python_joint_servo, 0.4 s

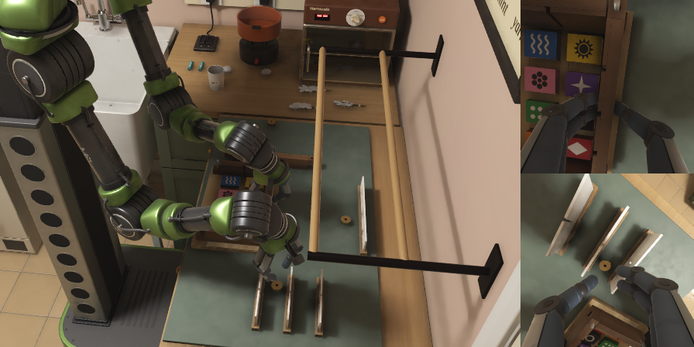R joints 23 15 109 36 -101 131, 543 -347 107, 0 0 -100, -77 -64 0, 25, tips 0 -22 145, 12 21 146, -12 21 147. L joints -44 21 91 -31 -90 -145, 497 -92 57, -7 17 -98, 100 1 -7, 14, tips 0 14 144, 12 -16 146, -12 -16 146. Torso joints 660. Base. Camera 575 -1070 1091, -7 72 -69, 99 11 1
right.servo_j([0.397, 0.270, 1.898, 0.620, -1.759, 2.294])
right.gripper.move(0.025)
right.move_thumb(0.000, -0.022, 0.145)
right.move_index(0.012, 0.021, 0.146)
right.move_middle(-0.012, 0.021, 0.147)
left.servo_j([-0.773, 0.374, 1.590, -0.536, -1.578, -2.537])
left.gripper.move(0.014)
left.move_thumb(0.000, 0.014, 0.144)
left.move_index(0.012, -0.016, 0.146)
left.move_middle(-0.012, -0.016, 0.146)
torso.move(0.660)
base.move(0.000, 0.000, 0.000)

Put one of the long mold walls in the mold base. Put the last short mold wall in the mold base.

right.servo_j([0.316, 0.266, 1.899, 0.417, -1.649, 2.378])
right.gripper.move(0.029)
right.move_thumb(0.000, -0.024, 0.145)
right.move_index(0.012, 0.023, 0.146)
right.move_middle(-0.012, 0.023, 0.147)
left.servo_j([-0.775, 0.375, 1.597, -0.542, -1.583, -2.540])
left.gripper.move(0.017)
left.move_thumb(0.000, 0.017, 0.145)
left.move_index(0.012, -0.019, 0.146)
left.move_middle(-0.012, -0.019, 0.146)
base.move(0.000, 0.000, -0.001)
